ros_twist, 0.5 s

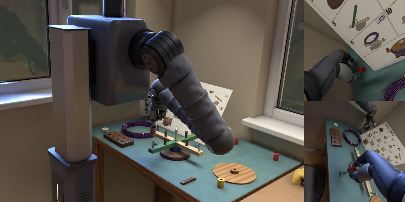R 272 32 159, -1 0 -100, 62 79 0, 8, tips 15 30 124, 15 60 125, 7 45 63, -10 42 56, -22 42 51. L 608 451 59, -2 14 -99, -99 -14 0, 19, tips 15 -23 125, 15 -71 126, 6 -43 75, -10 -40 66, -21 -39 59. Base. Camera -588 -953 658, 63 73 -28, 76 -64 4

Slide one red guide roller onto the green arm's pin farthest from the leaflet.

right_twist: {linear: {x: -0.001, y: 0.001, z: -0.005}, angular: {x: 0.00, y: 0.00, z: 0.00}}
right_gripper: {position: 0.000}
right_thumb: {thumb_x: 0.000, thumb_y: 0.000, thumb_z: 0.000}
right_index: {index_x: 0.000, index_y: 0.000, index_z: 0.000}
right_middle: {middle_x: 0.000, middle_y: 0.000, middle_z: 0.000}
right_ring: {ring_x: 0.000, ring_y: 0.000, ring_z: 0.000}
right_little: {little_x: 0.000, little_y: 0.000, little_z: 0.000}
left_twist: {linear: {x: 0.000, y: 0.000, z: 0.000}, angular: {x: 0.00, y: 0.00, z: 0.00}}
left_gripper: {position: 0.019}
left_thumb: {thumb_x: 0.000, thumb_y: 0.000, thumb_z: 0.000}
left_index: {index_x: 0.000, index_y: 0.000, index_z: 0.000}
left_middle: {middle_x: 0.000, middle_y: 0.000, middle_z: 0.000}
left_ring: {ring_x: 0.000, ring_y: 0.000, ring_z: 0.000}
left_little: {little_x: 0.000, little_y: 0.000, little_z: 0.000}
cmd_vel: {linear: {x: 0.000, y: 0.000}, angular: {z: 0.000}}
